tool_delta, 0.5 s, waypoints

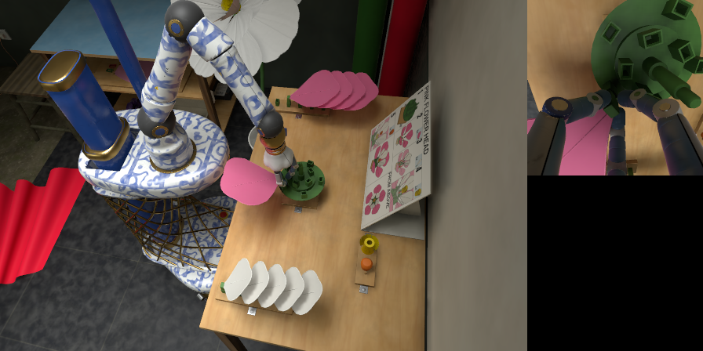R -47 1041 704, 9 100 -1, 74 -7 -67, 11, tips 0 -14 146, 10 6 147, -11 10 148. Base. Camera 1933, -9 82 56, 99 11 0

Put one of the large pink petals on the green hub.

R499499512500500500490t500509495i500500500m511488493 B500500500
